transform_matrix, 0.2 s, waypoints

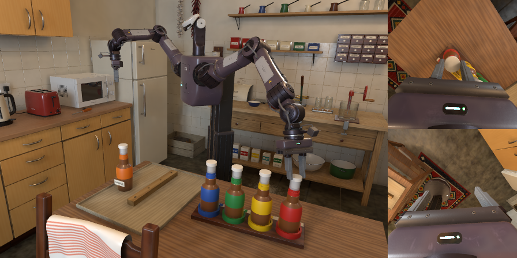R 487 -337 424, 0 0 -100, 0 -100 0, 110. L 5 841 239, 2 31 -95, 100 -6 0, 39. Base. Camera 613 1502 646, -33 -90 -29, -94 33 3
right matrix: 1.000 0.000 -0.002 0.487 0.000 -1.000 0.000 -0.337 -0.002 0.000 -1.000 0.424; gripper: 0.110
left matrix: 0.059 0.998 0.024 0.005 0.948 -0.063 0.312 0.841 0.313 0.004 -0.950 0.239; gripper: 0.039
base: 0.000 0.000 0.000

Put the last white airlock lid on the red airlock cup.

right matrix: 1.000 0.000 -0.002 0.487 0.000 -1.000 0.001 -0.337 -0.002 -0.001 -1.000 0.424
left matrix: 0.059 0.998 0.023 0.005 0.955 -0.063 0.289 0.841 0.290 0.005 -0.957 0.237; gripper: 0.030
